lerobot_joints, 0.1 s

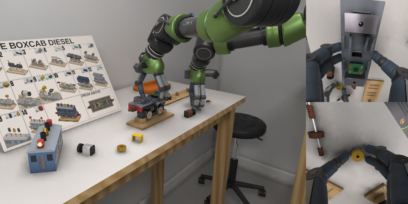R joints -10 2 75 -35 -57 -113, 497 -195 19, -3 3 -100, -74 67 5, 29, tips 0 -24 146, 12 23 147, -12 23 147. L joints -28 13 70 -22 -50 -144, 555 4 78, -2 0 -100, 100 -2 -2, 49, tips 0 34 145, 12 -33 146, -12 -33 146. Torso joints 843. Base. Camera 26 689 351, 58 -76 -31, -79 -61 2
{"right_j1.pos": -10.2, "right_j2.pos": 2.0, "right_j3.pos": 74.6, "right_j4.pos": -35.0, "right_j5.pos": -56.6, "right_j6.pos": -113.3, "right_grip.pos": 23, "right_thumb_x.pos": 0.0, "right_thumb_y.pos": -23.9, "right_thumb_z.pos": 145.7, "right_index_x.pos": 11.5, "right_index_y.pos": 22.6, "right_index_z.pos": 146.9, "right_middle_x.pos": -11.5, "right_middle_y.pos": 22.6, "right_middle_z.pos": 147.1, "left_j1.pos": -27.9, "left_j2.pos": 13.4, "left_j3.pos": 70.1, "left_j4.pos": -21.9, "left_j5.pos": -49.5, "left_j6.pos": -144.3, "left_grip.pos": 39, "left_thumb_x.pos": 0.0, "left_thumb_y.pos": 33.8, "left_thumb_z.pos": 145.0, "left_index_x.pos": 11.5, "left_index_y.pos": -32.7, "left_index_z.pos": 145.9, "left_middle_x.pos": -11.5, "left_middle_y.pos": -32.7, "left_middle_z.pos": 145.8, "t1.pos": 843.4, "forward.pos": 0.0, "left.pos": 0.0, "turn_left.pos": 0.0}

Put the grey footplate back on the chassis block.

{"right_j1.pos": -10.2, "right_j2.pos": 2.0, "right_j3.pos": 74.6, "right_j4.pos": -35.0, "right_j5.pos": -56.5, "right_j6.pos": -113.3, "right_grip.pos": 24, "right_thumb_x.pos": 0.0, "right_thumb_y.pos": -24.1, "right_thumb_z.pos": 145.5, "right_index_x.pos": 11.5, "right_index_y.pos": 22.8, "right_index_z.pos": 147.1, "right_middle_x.pos": -11.5, "right_middle_y.pos": 22.5, "right_middle_z.pos": 147.1, "left_j1.pos": -27.9, "left_j2.pos": 13.5, "left_j3.pos": 69.7, "left_j4.pos": -22.0, "left_j5.pos": -49.2, "left_j6.pos": -144.1, "left_grip.pos": 28, "left_thumb_x.pos": 0.0, "left_thumb_y.pos": 2.8, "left_thumb_z.pos": 135.6, "left_index_x.pos": 11.5, "left_index_y.pos": -6.8, "left_index_z.pos": 138.0, "left_middle_x.pos": -11.5, "left_middle_y.pos": -6.7, "left_middle_z.pos": 137.9, "t1.pos": 843.5, "forward.pos": -0.1, "left.pos": 0.0, "turn_left.pos": 0.0}
